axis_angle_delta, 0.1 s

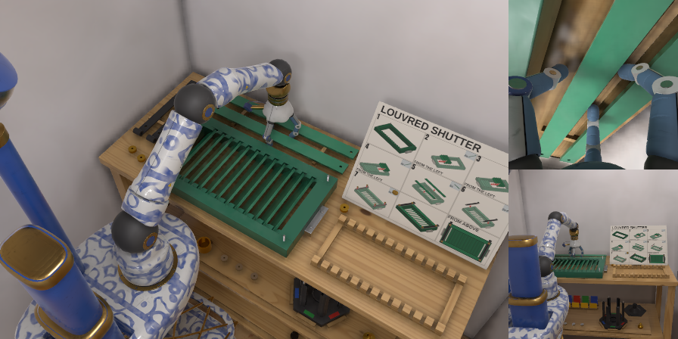R 620 -66 21, 0 0 -100, 100 -2 0, 70, tips 0 -43 147, 37 21 146, -37 21 147. Base. Camera -328 -629 1220, 51 36 -78, 54 -84 -3

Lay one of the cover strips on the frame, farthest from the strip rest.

position: 0.0 0.0 0.0; gripper: 5.4; thumb: 0.0 1.0 0.0; index: -0.6 -0.4 0.0; middle: 0.6 -0.4 0.0
